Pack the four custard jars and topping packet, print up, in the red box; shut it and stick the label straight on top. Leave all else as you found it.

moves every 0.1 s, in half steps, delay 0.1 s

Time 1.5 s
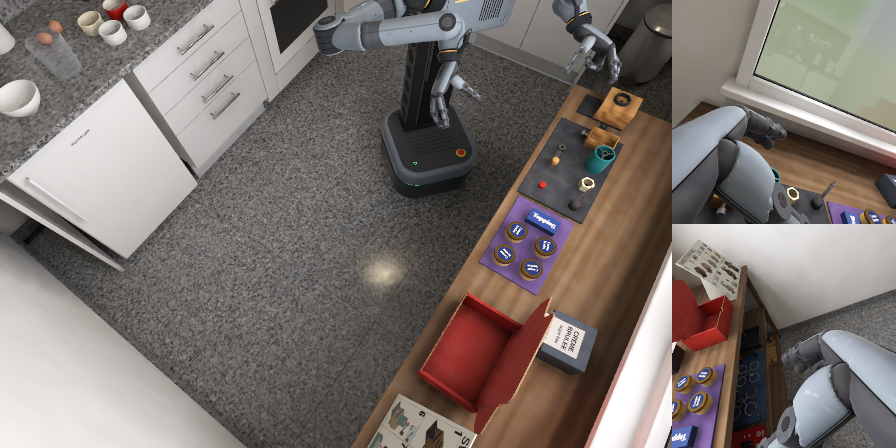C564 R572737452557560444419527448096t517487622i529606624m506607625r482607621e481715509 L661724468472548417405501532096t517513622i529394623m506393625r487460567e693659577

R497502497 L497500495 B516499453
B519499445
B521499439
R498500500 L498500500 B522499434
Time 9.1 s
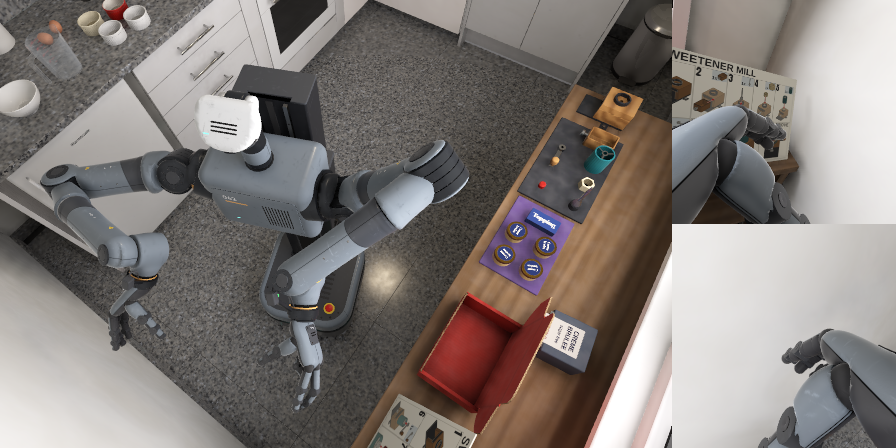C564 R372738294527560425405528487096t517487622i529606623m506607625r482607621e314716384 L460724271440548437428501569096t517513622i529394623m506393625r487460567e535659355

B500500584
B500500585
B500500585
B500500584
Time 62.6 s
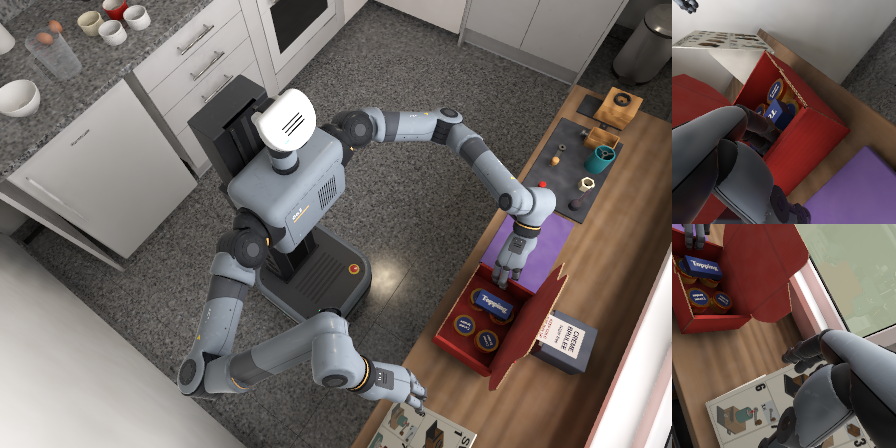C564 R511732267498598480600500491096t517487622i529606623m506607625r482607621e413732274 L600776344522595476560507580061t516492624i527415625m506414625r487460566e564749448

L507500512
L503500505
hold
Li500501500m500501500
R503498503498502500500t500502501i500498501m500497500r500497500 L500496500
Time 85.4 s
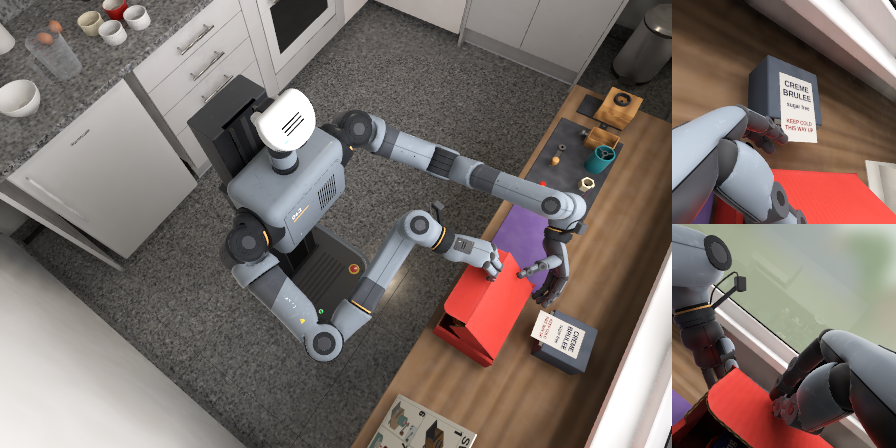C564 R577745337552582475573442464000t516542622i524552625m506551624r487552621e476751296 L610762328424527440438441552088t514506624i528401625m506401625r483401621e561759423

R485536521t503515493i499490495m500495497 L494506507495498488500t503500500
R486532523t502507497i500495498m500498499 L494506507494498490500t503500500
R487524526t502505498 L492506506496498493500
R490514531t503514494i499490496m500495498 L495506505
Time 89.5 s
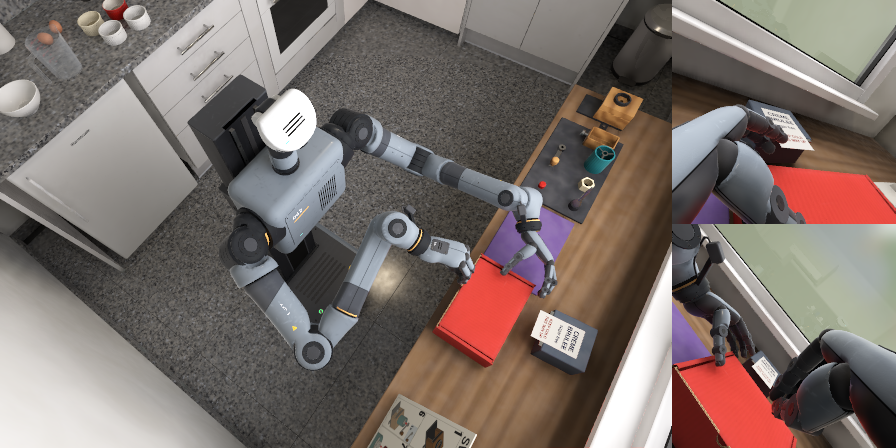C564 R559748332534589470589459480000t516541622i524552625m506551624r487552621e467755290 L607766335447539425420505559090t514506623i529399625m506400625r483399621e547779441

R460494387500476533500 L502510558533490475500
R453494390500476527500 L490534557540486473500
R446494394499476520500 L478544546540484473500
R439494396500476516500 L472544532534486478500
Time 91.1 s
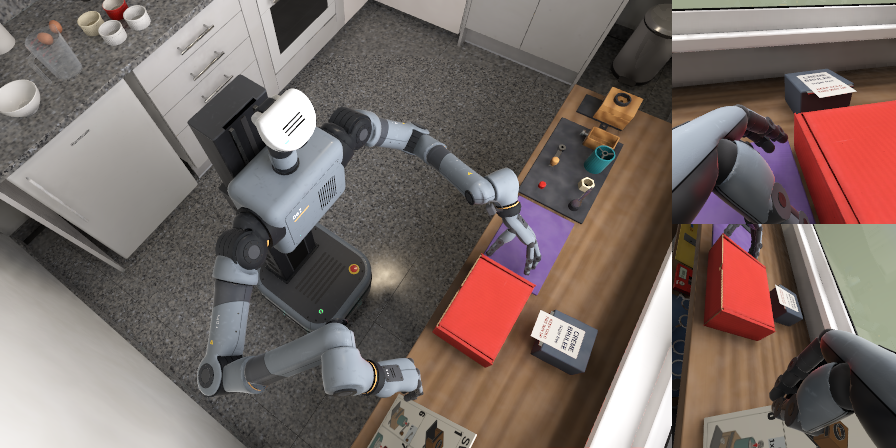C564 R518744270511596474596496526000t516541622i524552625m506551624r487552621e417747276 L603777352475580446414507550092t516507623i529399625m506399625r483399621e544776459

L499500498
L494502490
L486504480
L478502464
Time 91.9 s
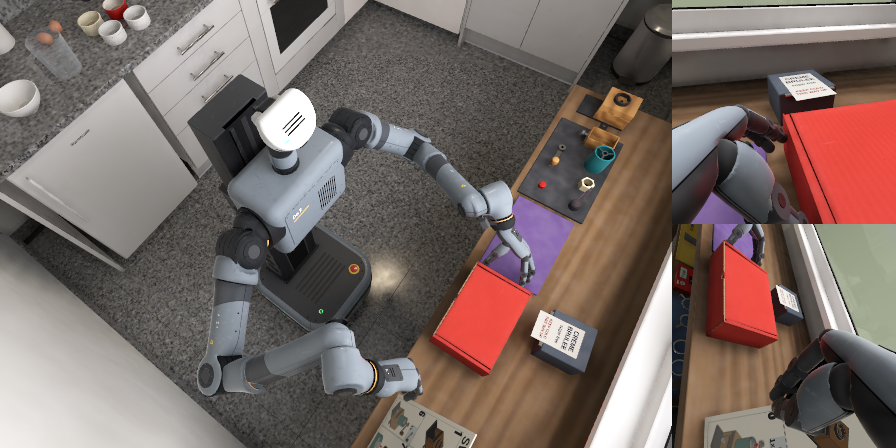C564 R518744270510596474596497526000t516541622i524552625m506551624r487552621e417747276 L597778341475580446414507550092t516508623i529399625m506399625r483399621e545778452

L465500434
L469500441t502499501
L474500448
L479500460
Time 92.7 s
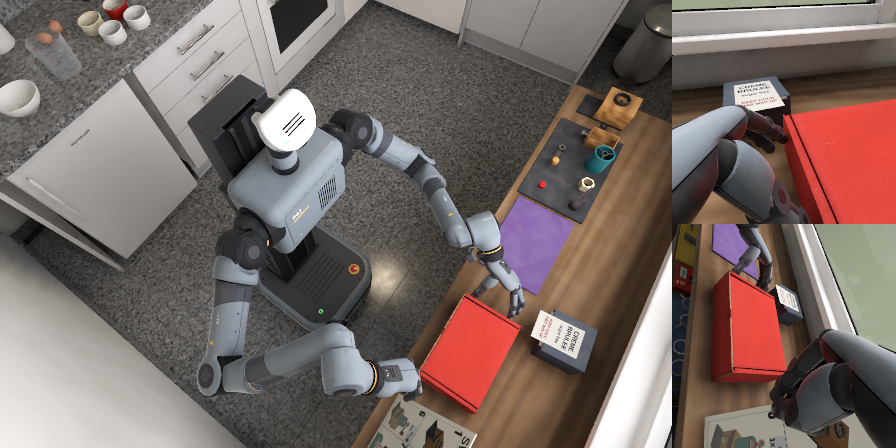C564 R518744269510596474596497526000t516541622i524552625m506551624r487552621e417748276 L587778321476581447414507550089t517506624i528401625m506400625r483401621e546780436

R501500502 L530476497505490464500t500491500i499510500m500512500r501512500
L528478486507486454500t500489500i499510500m500512500r501512500
L526482478508484450500t500491500i499510500m500512500r501512500
L525484473506486450500t500491500i499511500m500512500r501511500
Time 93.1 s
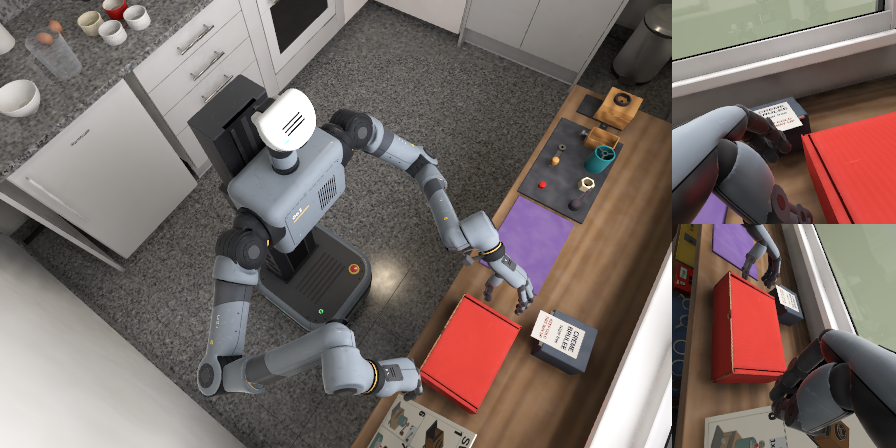C564 R518744270510596474596497526000t516541622i524552625m506551624r487552621e417748276 L593773321497586449414524545061t517493624i527415625m506416625r484417621e548778435

R499500498 L524488471506486450500t500491500i500505500m500505500r500505500e504496474
L524488469506486450500t500491500i499506500m500504500r500503500
L524492469508486450500t500494499i499507499m500504499
L521494472507488456500t500499500i500503500m500502500
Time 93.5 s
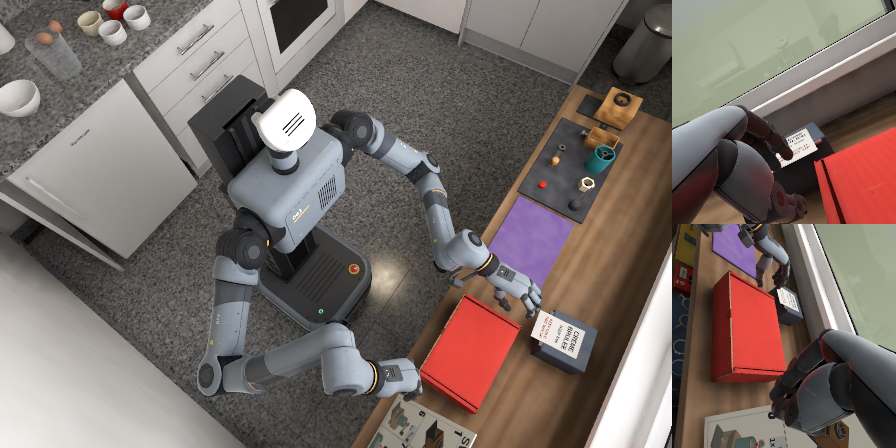C564 R518744269510596474596497526000t516541622i524552625m506551624r487552621e417748276 L600770316535582456424553538038t517482624i526426625m506428625r485429621e549777428

L515496479505490464500t500497500i500502500
L511500490503494480500t500499500i500499500m500499500
L503500497
hold
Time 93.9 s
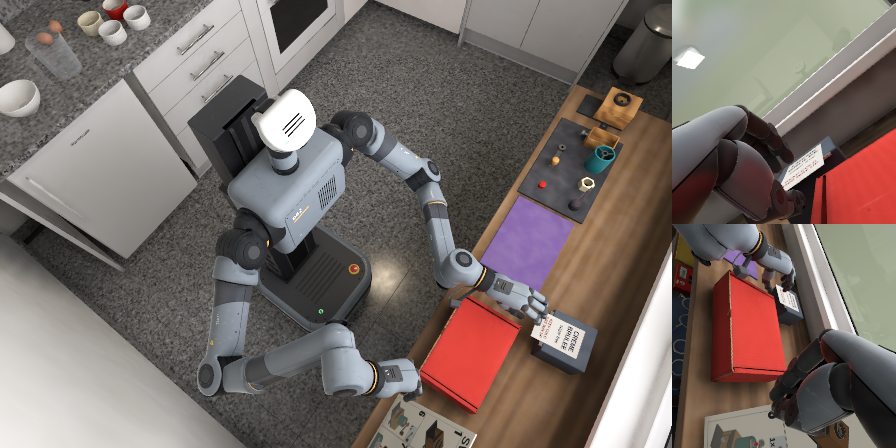C564 R518744269510596474596497526000t516541622i524552625m506551624r487552621e417748276 L605768311562570464439571535030t517477624i526431625m506431625r485430621e549777423

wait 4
L500498500
hold
hold
hold
L510508494
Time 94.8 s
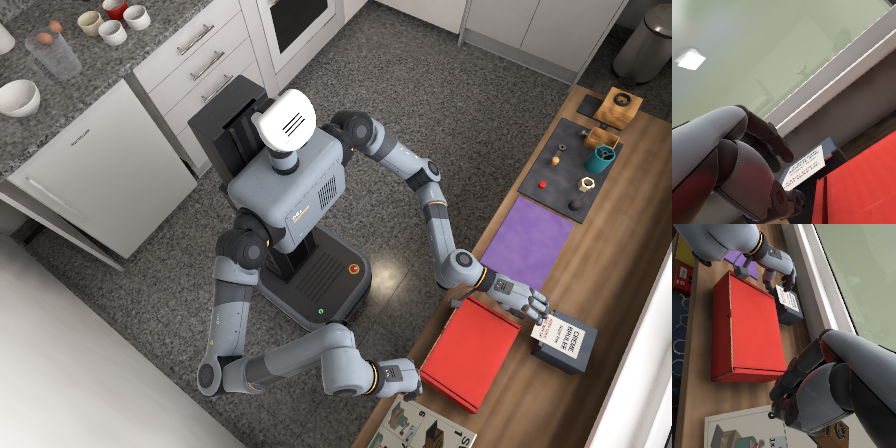C564 R518744269510596474596497526000t516541622i524552625m506551624r487552621e417748276 L606768311562570464440572535030t517477624i526430625m506430624r485430621e549777423

L521516489
L528520486
L531518485
L526512486
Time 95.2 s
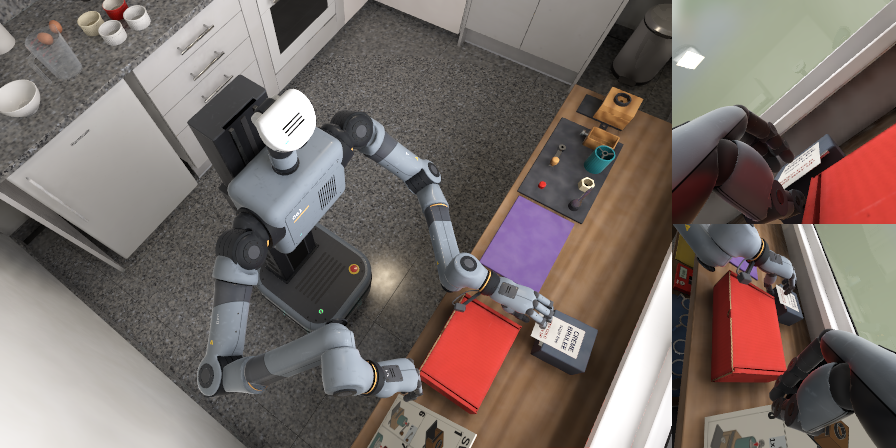C564 R518744269510596474596497526000t516541622i524552625m506551624r487552621e417748276 L610771308562570464440572535030t517477624i526430625m506430624r485430621e549776421

L517504490
L507500496
hold
hold
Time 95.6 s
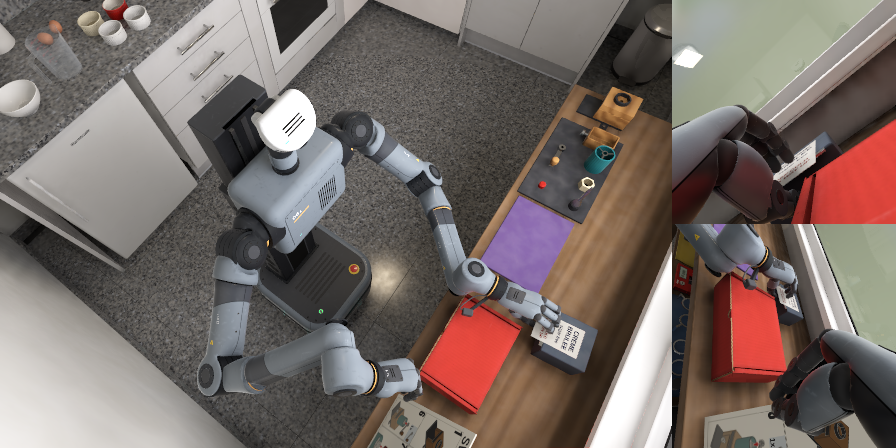C564 R518744269510596474596497526000t516541622i524552625m506551624r487552621e417748276 L614773306562570464440572535030t517477624i526430625m506430624r485430621e549775418

Lt500497500i500503500m500502500r500503500
Lt500495500i500505500m500505500r500505500
Lt500495500i500505500r500505500
Lt500495500i499505500m500505500r500505500
Lt500496500i499505500m500505500r500505500
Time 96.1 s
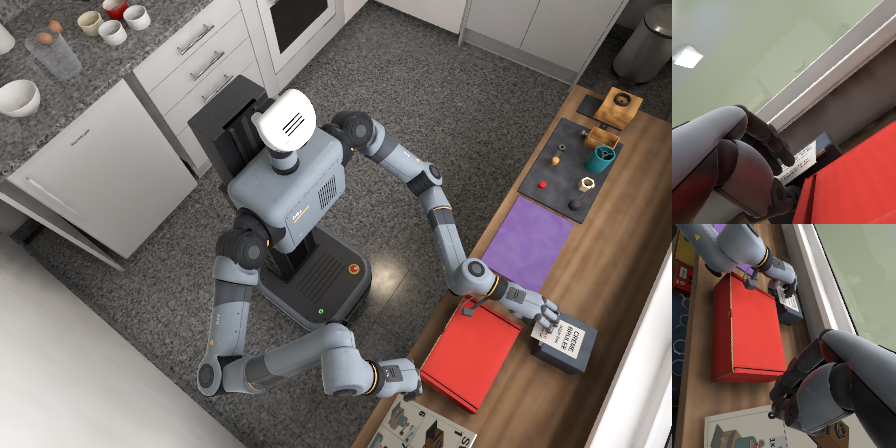C564 R518744269510596474596497526000t516541622i524552625m506551624r487552621e417748276 L614772306562570464440572535022t517473624i525434625m506434624r486434621e549775418

Lt499496500i499505500m500505500r500505500
Lt499496500i499506500m500505500r500505500
Lt500495500i499506500m500505500r500505500
Lt500495500i500502500m500500499r500505500
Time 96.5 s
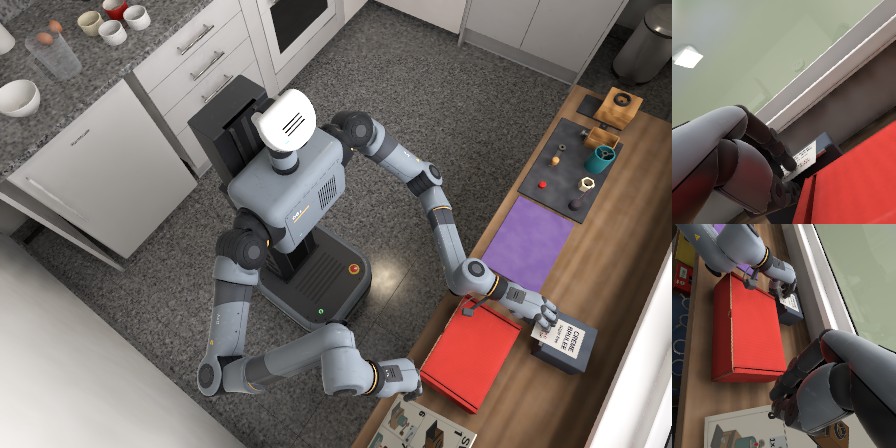C564 R518744269510596474596497526000t516541622i524552625m506551624r487552621e417748276 L614772306562570464440572535011t517468624i525440625m506440625r486440621e549775418

Lt500494499i500500499m500499499r500505500
R500500500 Lt501494498i500506498m500502499r501506500
Lt501493498i499508498m500504500
L502504499500500500500t501495498m500503500r500503499
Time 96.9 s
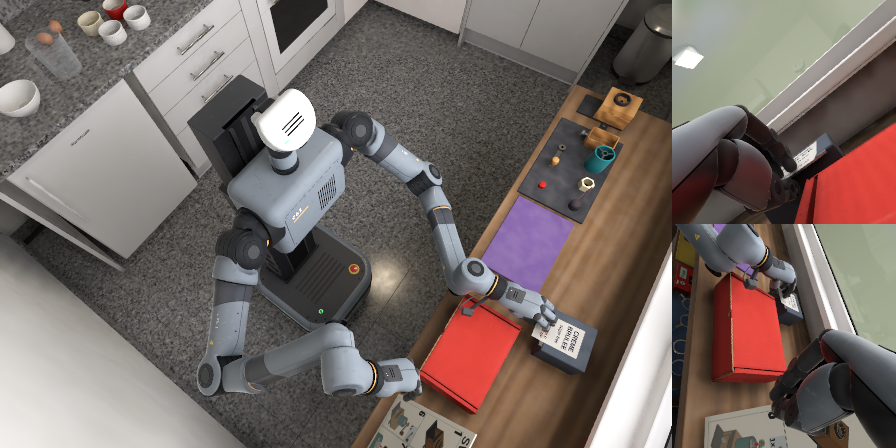C564 R518744270511596474596496526000t516541622i524552625m506551624r487552621e417748276 L613772306562569464440572535006t516464623i524443625m506442624r487446622e549775419

Lr500504498
hold
Lr500502499
hold
L502506500t501495499m500502499
L502498500500500500500t501494498i500506497r500503499
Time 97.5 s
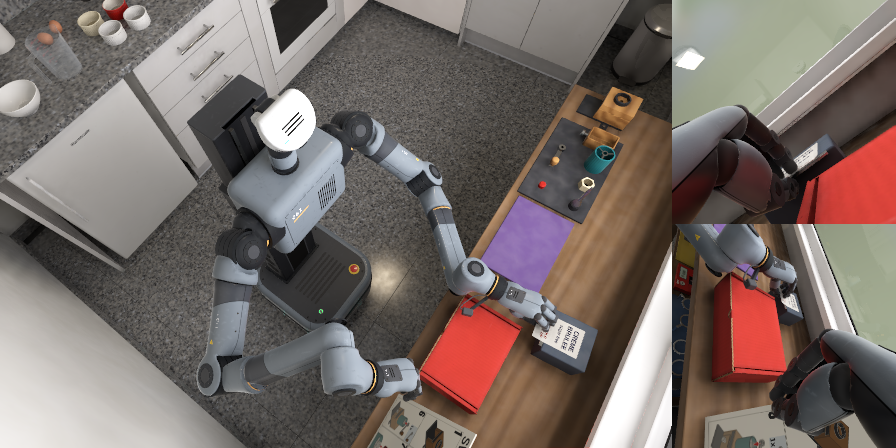C564 R518744270510596474596496526000t516541622i524552625m506551624r487552621e417748276 L614772306563569464440572535004t517463623i524444625m506443624r487447621e549775418

L502488499499500498500t501493498i499507497
L505476497497500495500t501493498m500502500
L505464497494500490500t501493498r500502499e508488500
L503452497491500485500t501492498i500505499m500501500e510486500
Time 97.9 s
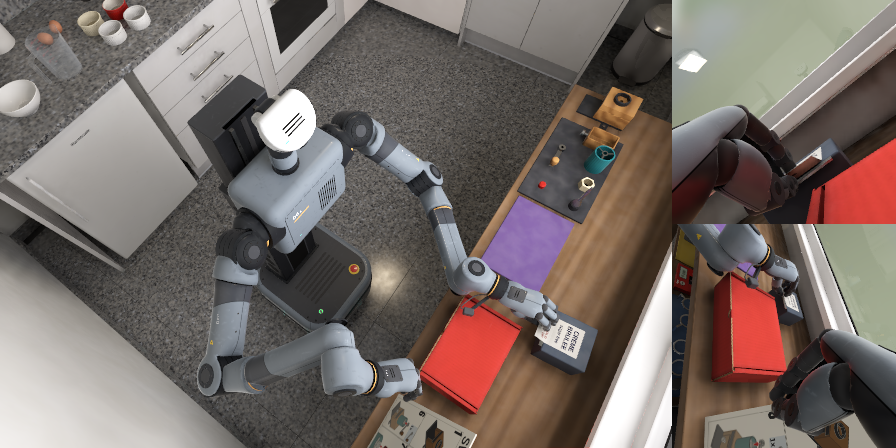C564 R518744269510596474596497526000t516541622i524552625m506551624r487552621e417748276 L614770306564568463442573534000t517461622i524447624m506445623r487448621e550775418

L503448497489500485500t501492497i500506498m500501499
L505444497489500485500t501491497i499507498m500503499
L502440499491500485500m500504498
L499440498495500488500
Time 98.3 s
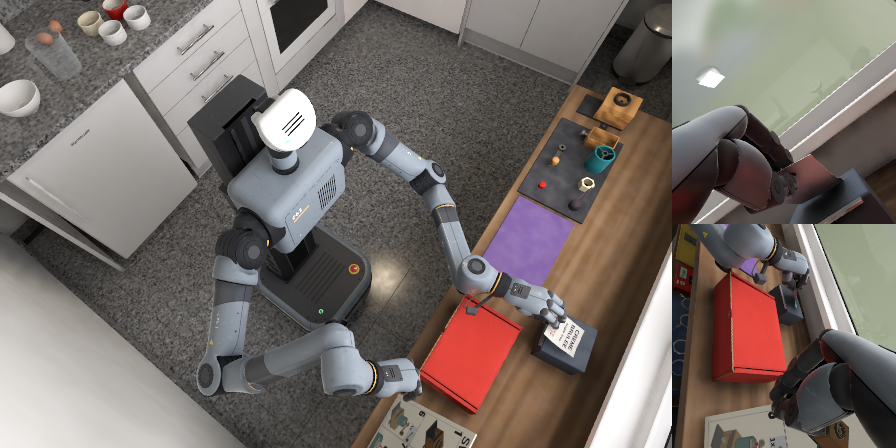C564 R518744269510596474596497526000t516541622i524552625m506551624r487552621e417748276 L615759305570559459449581529000t517459622i524448624m506445624r487450620e551772418

L491446496496502491500t501490497
L471460493e505492495
L450474488497502497500
L428488482499504498500
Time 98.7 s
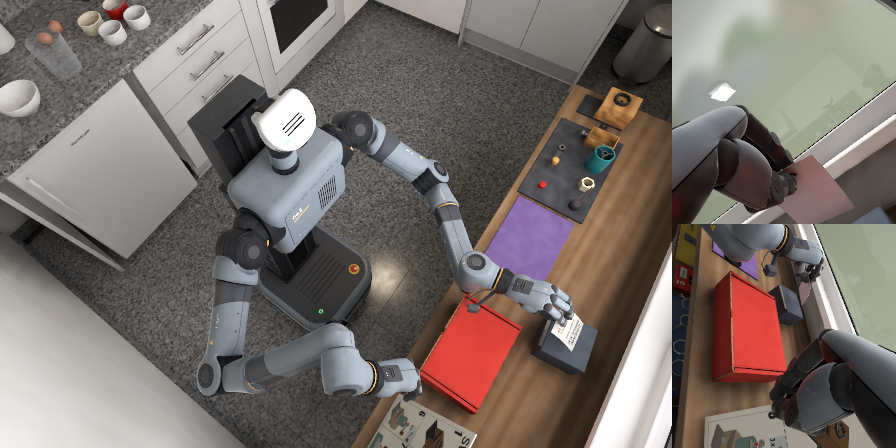C564 R518744269510596474596497526000t516541622i524552625m506551624r487552621e417748276 L613746304574551456456586526000t517459622i524448624m506445623r487450620e553770417

L413498479500506500500
L408500479500506500500i499508497m500505498
L408502479500506500500e482512481
L411504478500504500500e482510479
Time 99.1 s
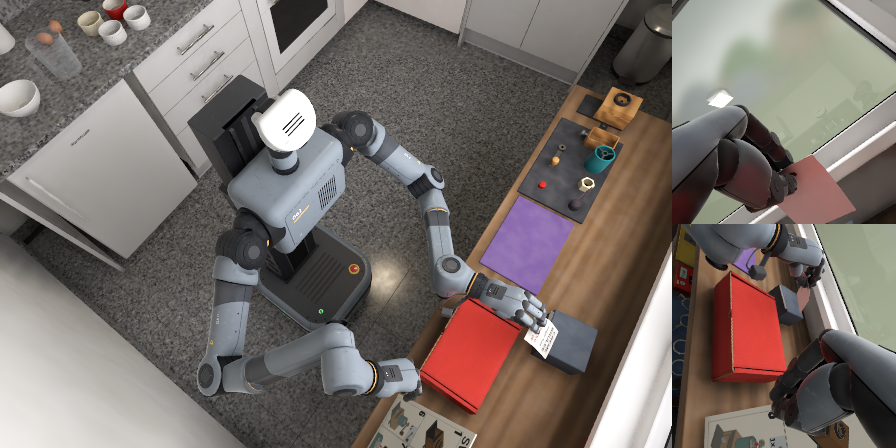C564 R518744269510596474596497526000t516541622i524552625m506551624r487552621e417748276 L595744299573550453458587527000t517459622i524448624m506445623r487450620e549773414

L411504478500504500500e478512474
L416508479500504500500e477514476
L428512482500504500500e479512478
L444516486e480510483
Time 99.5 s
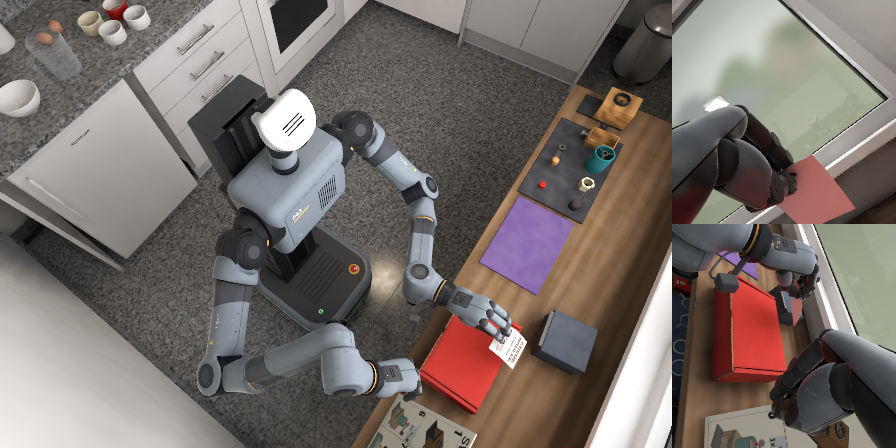C564 R518744269510596474596497526000t516541622i524552625m506551624r487552621e417748276 L575746295571550451459587528000t517460622i524448624m506446624r487450620e545776409

L459516490
L481510493
L495502497
hold
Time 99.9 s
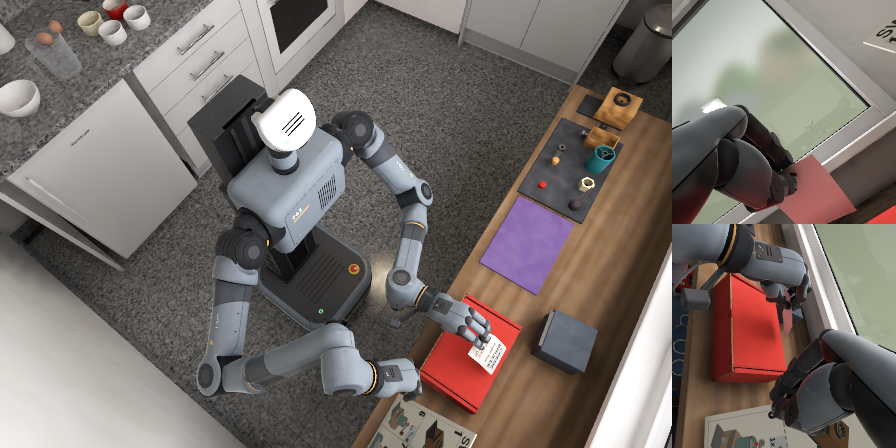C564 R518744269510596474596497526000t516541622i524552625m506551624r487552621e417748276 L566749292571550450459587529000t517460622i524448624m506446624r487450620e541778406

hold
L499512504
R504502501 L497526505
R527510509501494502500 L495534505
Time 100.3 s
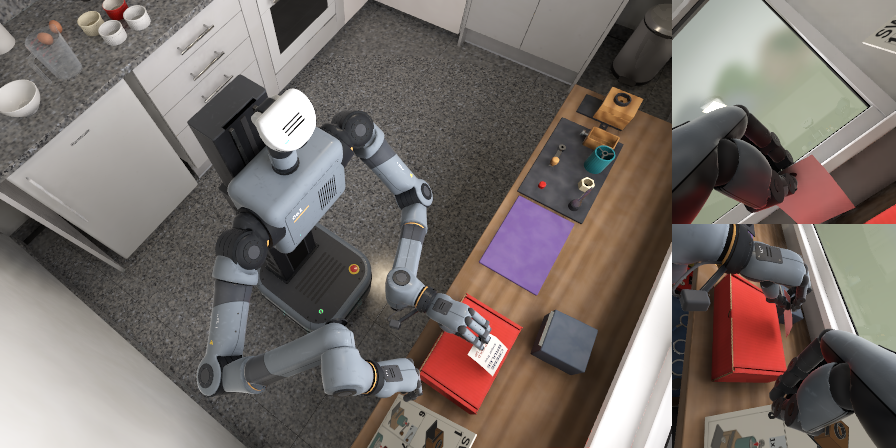C564 R518744269510596474596497526000t516541622i524552625m506551624r487552621e417748276 L566750292571550450459587529000t517460622i524448624m506446624r487450620e541778406

R554520515501486502500 L492536506501502502500
R578528519501480502500 L489534510503502505500
R591534522503476503500 L485530511504500507500
R595534525503476503500 L483528512504500507500
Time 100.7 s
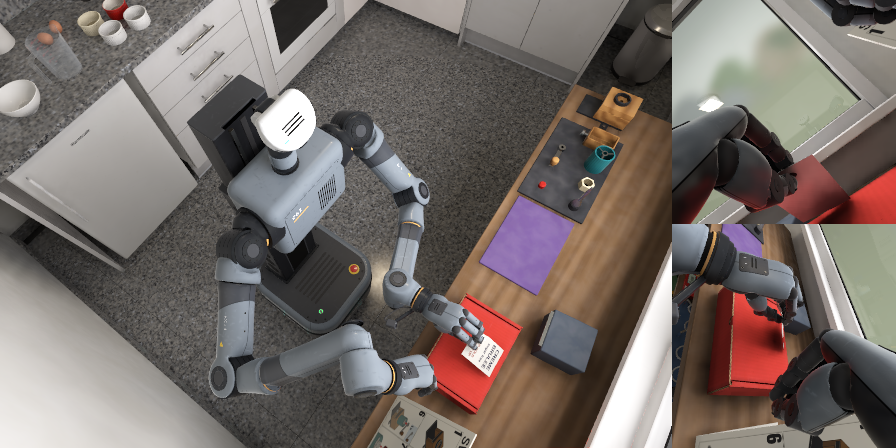C564 R526748272511596476594498533000t516541622i524552625m506551624r487552621e426748276 L564756293570551450459586530000t517460622i524448624m506446624r487450620e539781409

R595536525503476503500 L483528512506500508500t500490496m500506497e494510509
R595536525503476503500 L487528511506500508500e496508507
R596536528503474503500 L489526510506500508500e492508506
R594534527503474503500 L490522506504500507500
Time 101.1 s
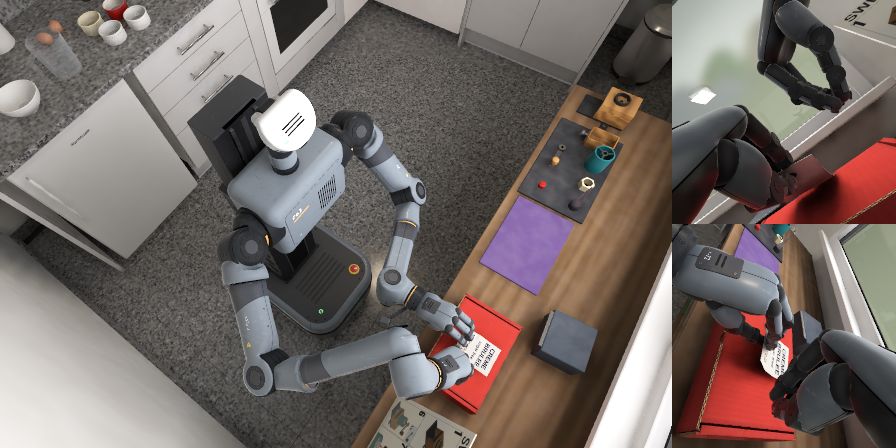C564 R549757278511598482586500552000t516541622i524552625m506551624r487552621e446748278 L560764296567558452453582534000t516460622i524448624m506446623r487450620e538784411

R593534525502476500500 L493518504503500505500
R583534522502480500500 L497510503
R568534517502482500500
R543532511502488500500
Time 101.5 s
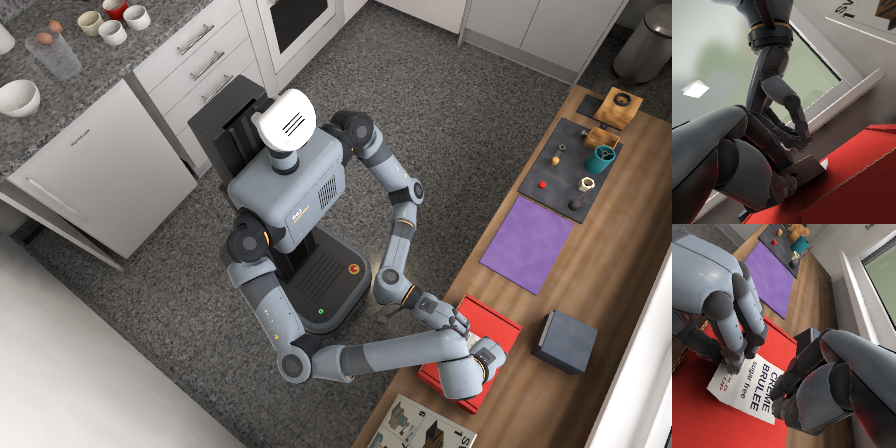C564 R567763283512598486576500565000t516541622i524552625m506551624r487552621e466745285 L559768297564561454450579536000t516460622i524448624m506447623r487450620e536785412

R519530505
R504524499
R500520500
R500512500
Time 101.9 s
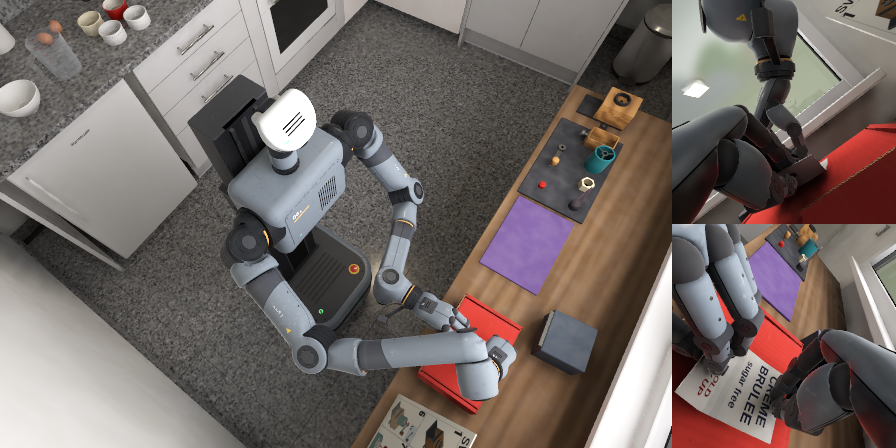C564 R575771285512599488571500570000t516541622i524552625m506551624r487552621e471745289 L559768297564561454450579536000t516460622i524448624m506447623r487450620e536785412

hold
hold
hold
hold
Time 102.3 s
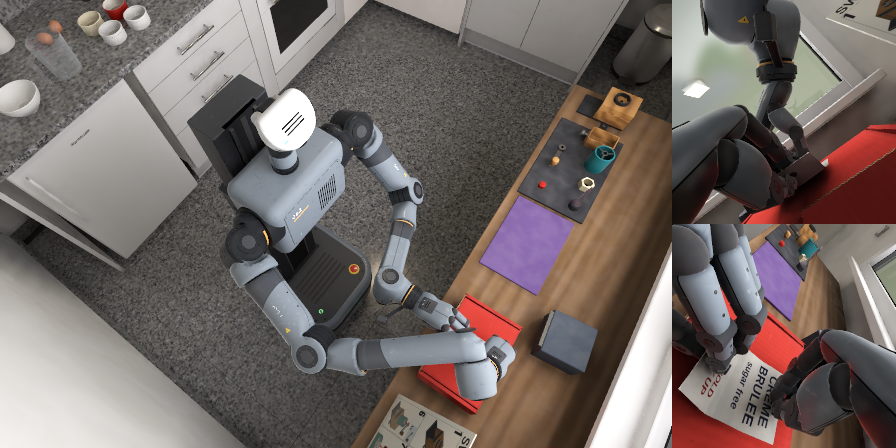C564 R575771286512598488571500570000t516540623i524550624m506551624r487552621e471745289 L559768297564561454450579536000t516460622i524448624m506448623r487450620e536785412

L500502498
hold
Ri500500501
Rt501501499
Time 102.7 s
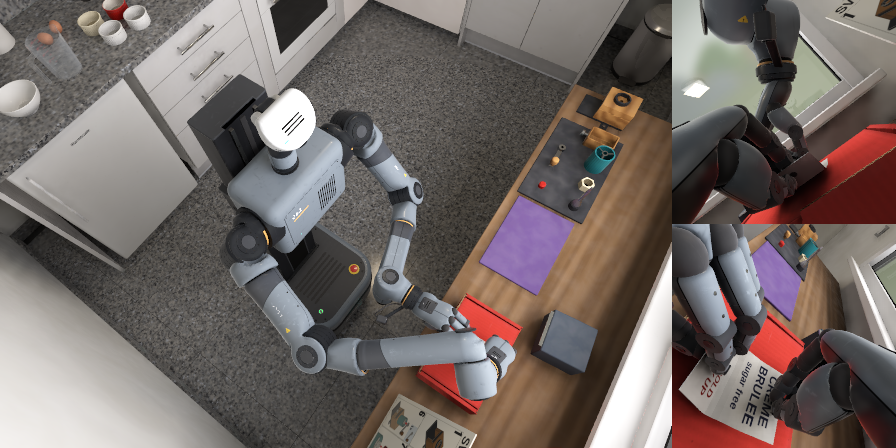C564 R575771286512598488571500570000t516540623i524550624m506551624r487552621e471745289 L559768297564561454450579536000t516460622i524448624m506448623r487450620e536785412

Ri500501500
hold
R500510498t501502499 L502500499501500502500t501495499i500503499m500502499
R499510498 L503496497t499500500i500501500m500501500
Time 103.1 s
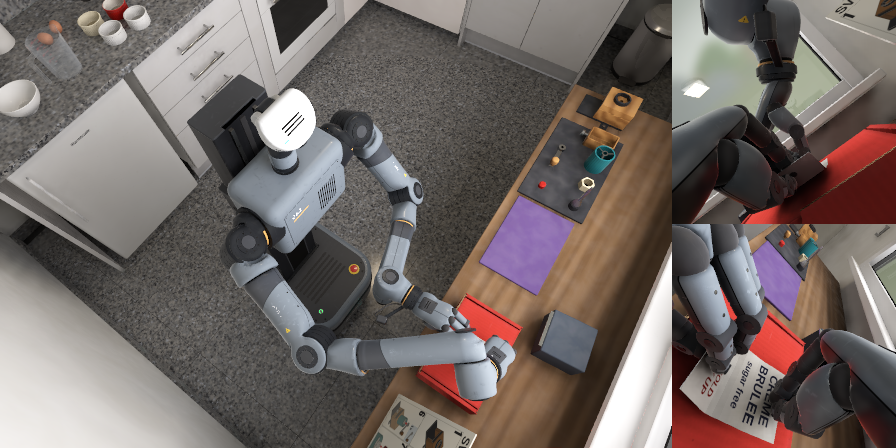C564 R575771285512598488571500570000t515539622i524548624m506551624r487552621e471745289 L559768297564561454450579536000t516460622i524448624m506448623r487450620e536785412

R499512498t501503499 L503494497503500503500t500501500i500499500m500499500r500499500
R499514498 L505494497505500505500t500501500i500498500m500498500r500498500
R499516498t501503499 L505494497t500502500i500497500m500497500r500497500
L505494497503500503500t500503500i500497500m500497500r500496500
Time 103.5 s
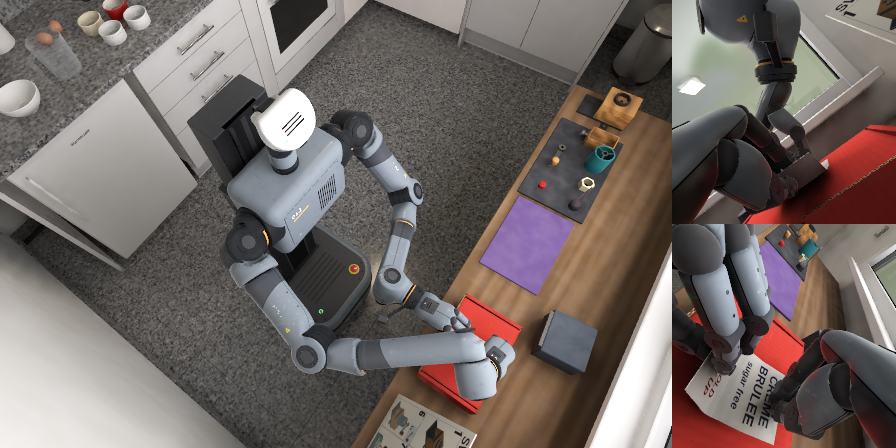C564 R576772286513598488571499570000t515538622i524548624m506551624r487552621e471745289 L559767297563564455448577537000t516462623i524447624m506447623r487449620e536785411

Ri500504501 L504496499506500510500t500511500i501489500m500491501r499489500
Rt501503499 L504498499508502516500t500513500i501489500m500490501r499488501
L502500499513504524500t500513500r499490501
L504502501515504531500t500509500e502490482
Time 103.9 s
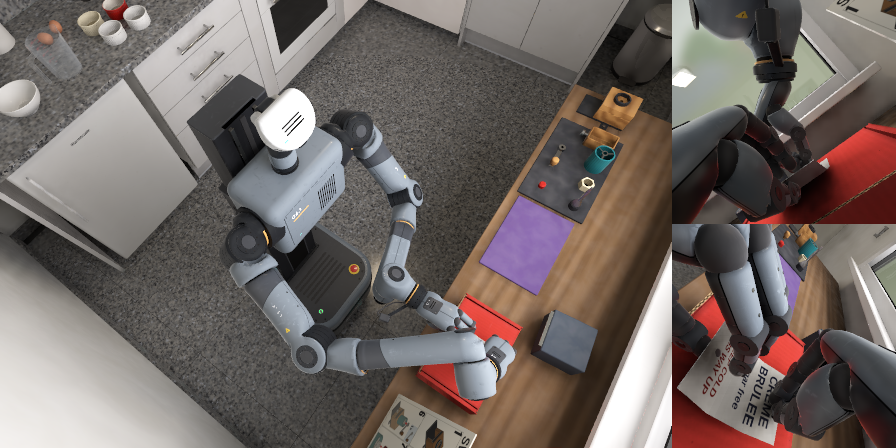C564 R576772286513598488571499570000t515538622i524547624m506551624r487552621e471745289 L560766297557570457443572541017t516471623i525437624m506438624r486439620e535784410

L500500502516504535500t500506500e519478482
Rt501503499 L497498503516504535500
L493498504514506534500m500499500e510484484
Rt502511496i500500499m500498499 L495500505512506534500t500496501e519480490
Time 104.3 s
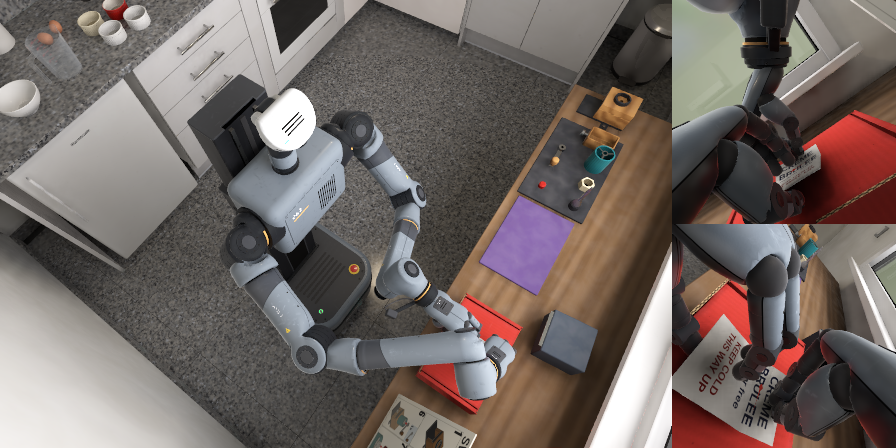C564 R575772286513598488571499570000t515537622i523547624m506551624r487552621e471745289 L559767298537586465430551550027t517478623i525434625m506435624r486434621e537781406

Rt503520493i500495497m500495498 L496502509511504531500t500494500e516484494
Rt504523491i499492495m500494497 L489500512505504528500t500494500e501496496
L487502511503504523500t500497500e496502499
Rt505520492 L487502511502502519500e501500502
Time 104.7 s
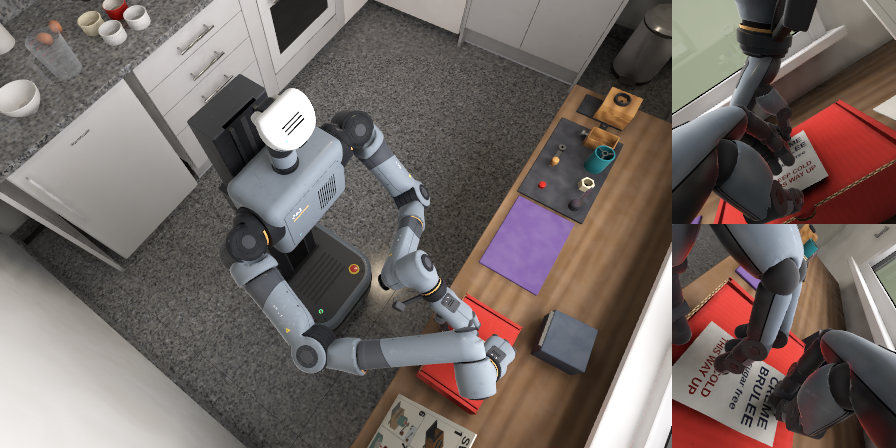C564 R576772286513598488571499570000t514541622i523547624m506550624r487552621e471745289 L556767300514594469422530556024t517474623i525434625m506434624r486434621e539779404

L492502508502500515500e505498503
Rt504515494i499492497m500495498
Rt503507497i500497499m500498499
Rt502499500i500502501m500499500
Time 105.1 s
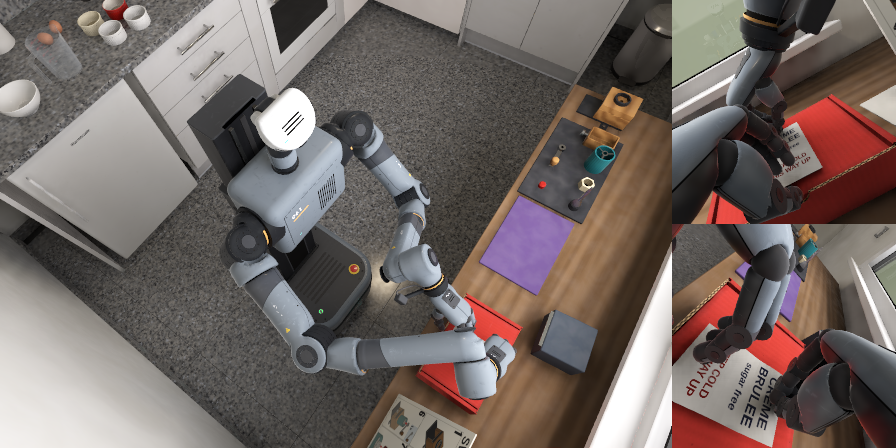C564 R576771286513598488571499570000t514543621i524549623m506551624r487552621e471745289 L553767302503595470420521557022t517473623i525434625m506434624r486434621e540779405

Rt502499500i500502501m500501500
Rt501500500i500502501m500500499
Rm500499500
Rt501501500m500499500 L503504495
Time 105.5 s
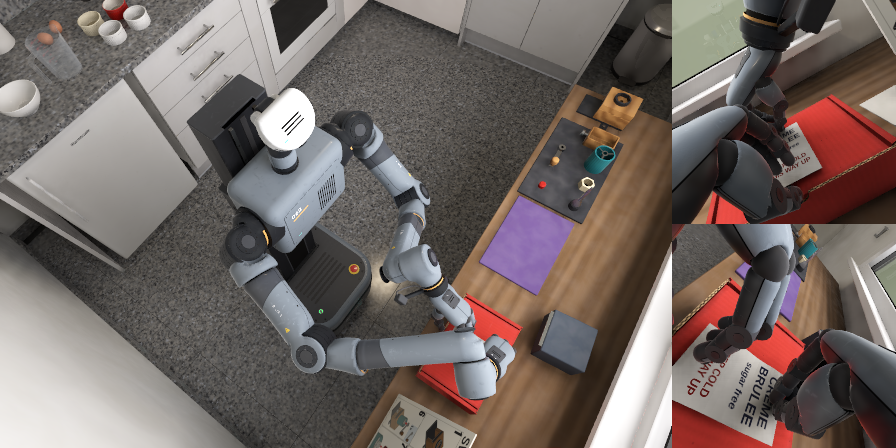C564 R575771286513598488571499570000t515540622i524549624m506552624r487552621e471745289 L553767302504595470420521557022t517473623i525434625m506434624r486434621e540779405

Ri500503501
hold
hold
R504506499 L492490508t500504500i500496500m500496500r500496500
R509498504 L485480521499500498500
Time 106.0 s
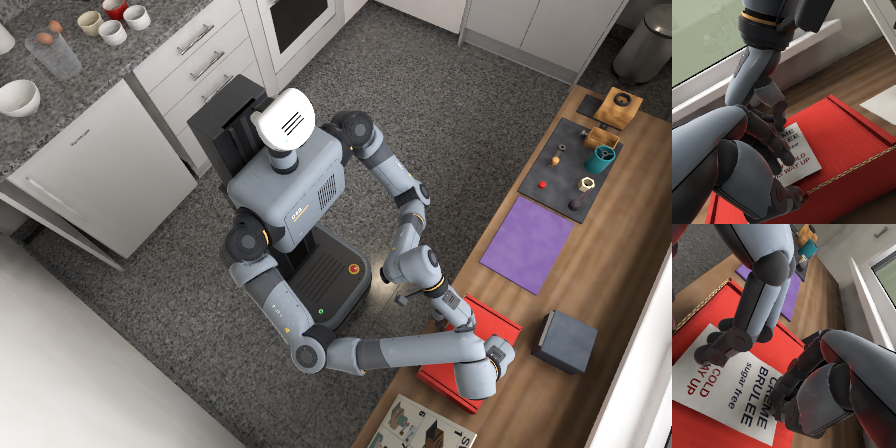C564 R575771286513598488571499570000t514540622i524549624m506551624r487552621e471745289 L553767302504595470420521557022t517473623i525434625m506434624r486434621e540779404

R520498511 L497472536498502493500t500508500i501492500m500492500r499492500
R526502521i500501500 L516468553499502489500t500512500i501488500m500488500r499488500
R513506524 L538468565498502485500t500516500i501484500m500485500r499484500
R489508520 L554472567495504480500t500515500i501485500m500485500r499486500
